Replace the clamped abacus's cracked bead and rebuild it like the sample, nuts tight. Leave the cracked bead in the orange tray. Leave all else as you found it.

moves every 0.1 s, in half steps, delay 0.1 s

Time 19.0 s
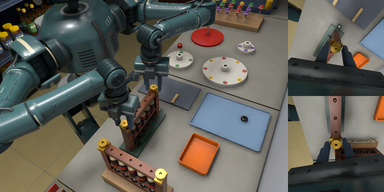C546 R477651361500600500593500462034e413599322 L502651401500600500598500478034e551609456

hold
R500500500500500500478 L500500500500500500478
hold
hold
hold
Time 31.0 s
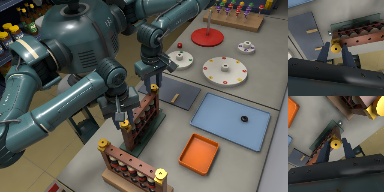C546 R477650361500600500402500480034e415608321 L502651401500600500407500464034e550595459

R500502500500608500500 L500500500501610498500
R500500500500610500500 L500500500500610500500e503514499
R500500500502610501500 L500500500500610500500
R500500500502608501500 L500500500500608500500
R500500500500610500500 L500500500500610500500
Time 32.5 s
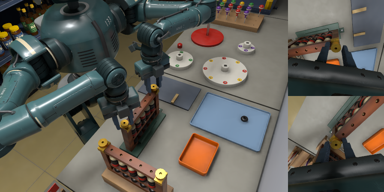C546 R477650361500600500598500521034e414601322 L502651402500600500593500536034e551608456

R500500500500602500500 L500500500500602500500
R500500500502564501500 L500500500500562500500
L500500500500520500500
R500500500500502500500 L500500500500504500500
hold
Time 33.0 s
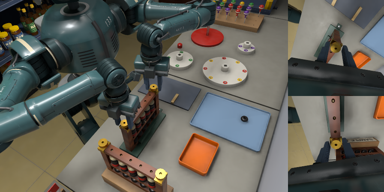C546 R477650361500600500593500462034e413599322 L502651401500600500597500478034e551609456

R500500500
R500500500500500500478 L500500500500498500478
hold
R500500500 L500500500500500500500
hold
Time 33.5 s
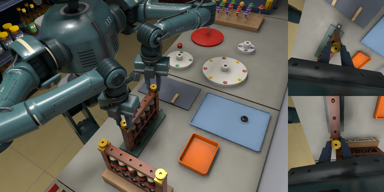C546 R477650361500600500593500462025e413599322 L502651402500600500598500478025e551609456

R500500500500492500500 L501500498500492500500
R500500500500454500500 L501500498500454500500
R500500500500412500500 L501500498500412500500
R500500500498394499500 L501500498500394500500e500480504
R500500500498390499500 L501500498500390500500
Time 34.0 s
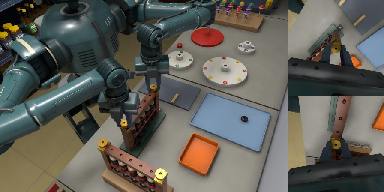C546 R477650361500600500600500506024e414601322 L502651402500600500598500522024e551607456

R500500500498390499500e501508498 L501500498500388500500
R500500500498390499500 L501500498500388500500
R500500500498390499500 L501500498499388502500
R500500500498390499500 L501500498499388502500
R500500500498392499500e500504500 L501500498500390500500
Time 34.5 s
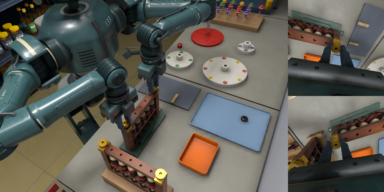C546 R477650361500600500544500590024e415604322 L502651402500600500530500595024e551604457

R500500500500392500500 L501500498500390500500e498480504
R500500500500390500500 L501500498498388499500
R500500500499390497500 L501500498498388499500
R500500500500390500500 L501500498499390502500
R500500500500390500500 L501500498498390499500e497480503
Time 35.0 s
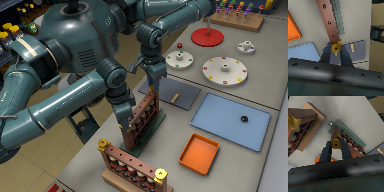C546 R477650361500600500445500583024e415606321 L502651402500600500432500573024e551600458

R500500500498390499500 L501500498498390499500
R500500500498390499500 L501500498498390499500
R500500500499390497500 L501500498498390499500e497482503
R500500500499392497500 L501500498498390499500
R500500500499392497500e498504499 L501500498498390499500
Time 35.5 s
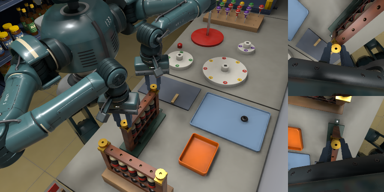C546 R477650361500600500400500494024e416609321 L502651402500600500402500478024e550595458

R500500500498390499500 L501500498498390499500
R500500500499390497500 L501500498498390499500e495476506
R500500500501390498500 L501500498498390499500
R500500500500390500500 L501500498498390499500
R500500500498390499500e500502500 L503500499498390499500e492476503
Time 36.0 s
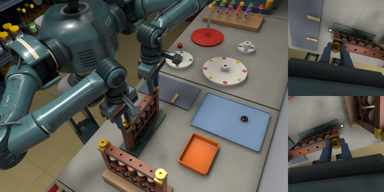C546 R477650361500600500455500411024e416612321 L502651402500600500470500404024e549590459

R500500500498390499500 L503500499498390499500
R500500500498398499500 L503500499500398500500
R500500500500436500500 L503500499500438500500
L503500499499478497500
hold
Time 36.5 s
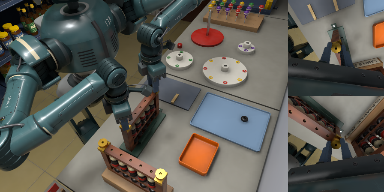C546 R477650361500600500533500406024e416613321 L502651402499600500548501412024e547586460

hold
R500498500500500500510 L503500499500502500510
hold
L503498499
R500500500500508500500 L499500502500508500500
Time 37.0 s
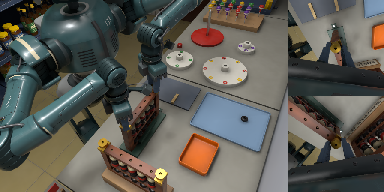C546 R477650361500600500534500406034e416613321 L502650401499600500549501413034e547586460

R500500500500546500500 L497500501500546500500e499502497
R500500500500588500500 L500500500501588498500
R500500500500606500500 L500500500498608499500
R500500500502608501500e497486501 L500500500500610500500
R500500500502610501500 L500500500500610500500
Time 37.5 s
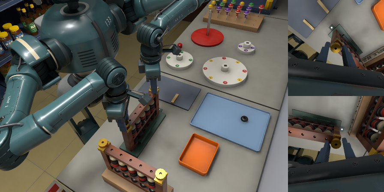C546 R477650361500600500460500409034e416611321 L502650402500600500474500403034e549590460

R500500500500610500500 L498500499500610500500e504516495
R500500500500610500500 L500500500501608498500
R500500500502610501500 L500500500501608498500
R500500500502610501500 L500502500500610500500
R500500500500608500500 L500502500500610500500e503514499
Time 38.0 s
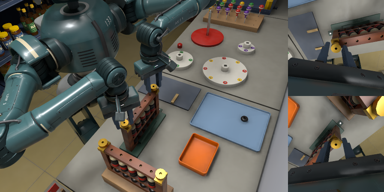C546 R477650361500600500402500480034e415609321 L502650401500600500407500464034e550596458

R500500500500608500500 L500500500500610500500
R500500500500610500500e497486501 L500498500500610500500
R500500500500610500500 L500500500501610498500
R500500500502610501500 L500502500501608498500
R500500500503610499500 L500500500500608500500
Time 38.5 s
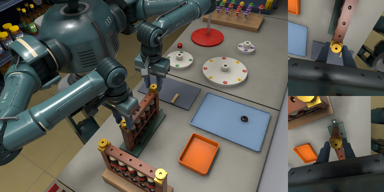C546 R477650361500600500441500581034e415606321 L502651402500600500429500570034e551600458

R500502500500610500500e496488500 L500500500500610500500e501512498
R500502500500610500500 L500500500500610500500
R500498500500608500500 L500500500501610498500
R500500500502608501500 L500500500501610498500e502512496
R500500500502610501500 L500500500500610500500
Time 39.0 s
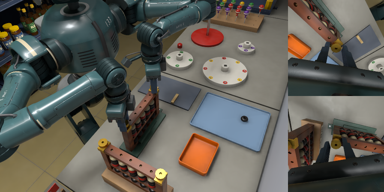C546 R477650361500600500531500595034e414603322 L502650401500600500515500599034e551604457

R500500500500610500500 L500500500500610500500
R500500500500610500500e498484504 L500502500500610500500e501512498
R500500500500610500500 L500502500500610500500
R500500500502610501500 L500500500500608500500
R500500500502608501500 L500500500500608500500
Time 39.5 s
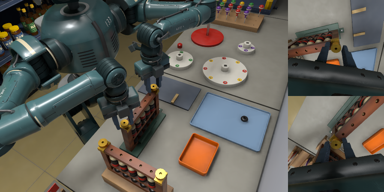C546 R477650361500600500598500521034e414600322 L502651402500600500593500536034e551608456

R500500500500602500500 L500500500500602500500e499506497
R500500500500564500500 L500500500500564500500
L500500500500522500500
hold
R500500500500500500500
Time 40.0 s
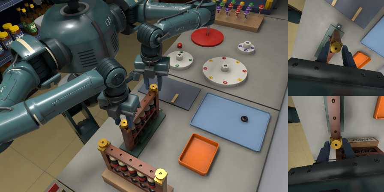C546 R477650361500600500593500463034e413599322 L502651401500600500597500477034e551609456

hold
R500500500500500500478 L500500500500500500478
hold
hold
hold
R500500500500492500500 L502500501500492500500
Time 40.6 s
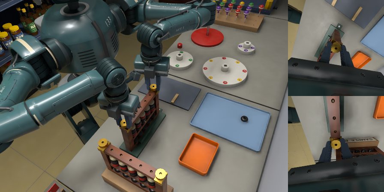C546 R477650361500600500593500462024e413599322 L502651401500600500597501477024e551609456

R500500500500454500500 L502500501500454500500
R500500500500412500500e500502500 L502500501500412500500
R500500500500394500500 L502500501500394500500
R500500500498392499500 L500500500500390500500
R500500500498390499500 L500500500500388500500e500482504
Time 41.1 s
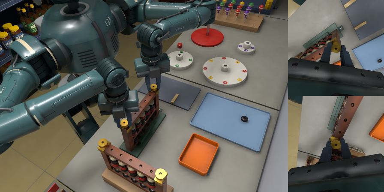C546 R477650361500600500596500527024e414601322 L502651402500600500591500541024e551608456

R500500500498390499500 L500500500500390500500
R500500500498390499500 L500500500500390500500
R500500500498390499500 L500500500500390500500
R500500500498390499500 L500500500500390500500e500484504
R500500500498390499500 L501500498500392500500
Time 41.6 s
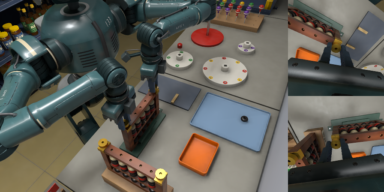C546 R477650361500600500525500597024e415604322 L502651402500600500509500600024e551603457

R500500500499390497500 L501500498500392500500
R500500500498390499500e498504499 L501500498500390500500e498482504
R500500500498390499500 L501500498500390500500
R500500500500390500500 L501500498498390499500
R500500500498392499500 L501500498498390499500
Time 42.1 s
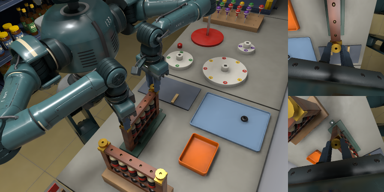C546 R477650361500600500428500570024e415607321 L502651402500600500419500558024e551599458

R500500500499390497500 L501500498500390500500e497480503
R500500500498390499500 L501500498498390499500
R500498500498390499500 L501498498498390499500
R500498500501390498500e498504499 L501498498500390500500
R500498500499390497500 L501498498498390499500
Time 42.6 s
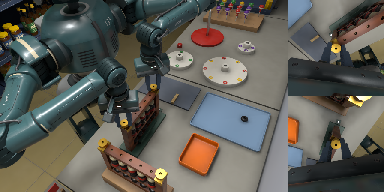C546 R477650361499600500404499473024e416609321 L502650402500600501409500458024e550594459

R500496500499392497500 L501496498498390499500e495476506
R500496500500392500500 L503496499500390500500
R500496500498390499500 L503496499498392499500
R500494500499390497500e498502499 L503494499498390499500e493472506
R500494500500390500500 L503494499498390499500
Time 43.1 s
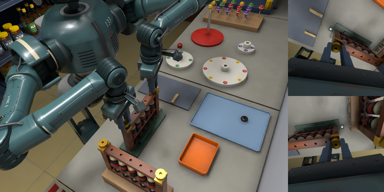C546 R477650361500600500485500401024e416612321 L502650402500600501501501400024e548588460

R500494500498398499500 L503494499498398499500
R500496500500436500500 L501498498500438500500
R500500500500478500500 L501500498500478500500
R500502500
hold
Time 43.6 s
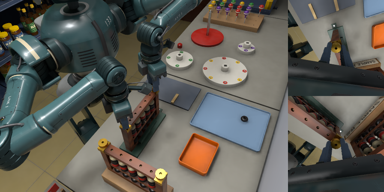C546 R477649361500600500534500406024e417612321 L502650401499600500548500413024e547585460

hold
hold
L502488501
L500474500500504500500
L496462505501514498500
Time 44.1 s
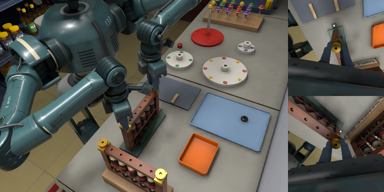C546 R477649361500600500534500406024e417612321 L502647401500600500547500412024e547584461

R500498500 L486462511501524498500
R500488500 L473482521500530500500e494486504
R499474502500502500500 L460506530500532500500
R498464505500510500500 L453522536500534500500
R492462512500520500500e497464501 L453532536502536501500
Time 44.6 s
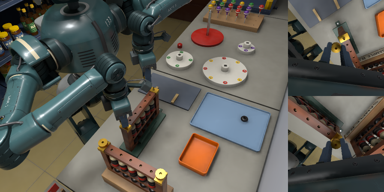C546 R477644361500600500530500405024e417610321 L494644408501600500521500402024e546582461

R484482526500526500500e491462500 L459542532502536501500
R476508539500528500500e495476502 L467548525500536500500
R472526547502530501500 L479558517500536500500
R471534550502534501500 L490564507499536502500
R471538550502536501500 L497566501499536502500
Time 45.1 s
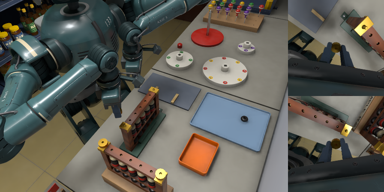C546 R470646372500600500502500400024e417605322 L486659414500600500486500401024e547590455

R472542547502534501500 L500566500500536500500
R477552536502534501500 L500566500500536500500
R486560522502536501500 L501566498500536500500
R494566513500536500500 L501566498500536500500e497534481
R498568504500536500500 L500564500500534500500
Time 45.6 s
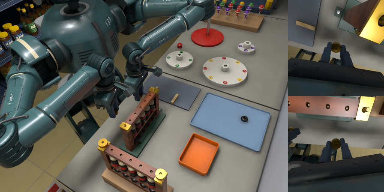C546 R465662380499600500469500405024e420612322 L486678414500600500453500412024e548601450

R500568500501534498500 L500554500500526500500
R500568500501534498500 L500544500498516499500
R499568502500534500500 L500532500498508499500
R500564500500532500500 L500520500
R502554501500524500500 L500510500
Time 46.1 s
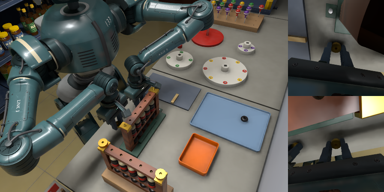C546 R465681380500600500440500420024e419623322 L486689414500600500440500420024e548608447

R500542500500516500500
R500530500
R500520500
R500510500
hold
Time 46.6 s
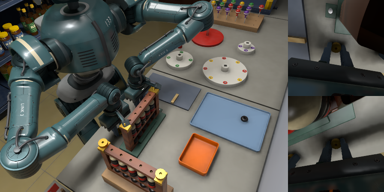C546 R465689380500600500434500425024e419628323 L486689414500600500440500420024e548608447

hold
R500498500500500500518 L500502500500500500518
hold
hold
R500496500 L501496498
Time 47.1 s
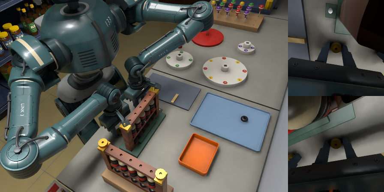C546 R465689380500600500434500425042e419627323 L486689414500600500440500420042e547608447

R501486498 L500484500
R499476497500504500500 L500472500500502500500
R497468497500514500500 L500458500502514501500
R497464497502526501500 L500448500502528501500
R497460492502534501500 L499442502500536500500
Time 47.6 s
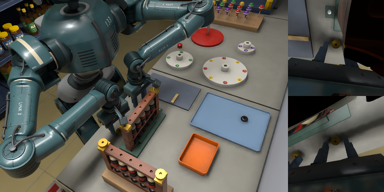C546 R465681380500600500427500432042e418624322 L486680413500600500432500427042e548602449

R494458489500536500500 L499440502500536500500
R492460488500536500500 L500440500501536498500e497460512
R490462484499536502500 L500440500501538498500e498458514
R489462482499536502500 L500440500500538500500
R489464480500536500500 L500440500500536500500
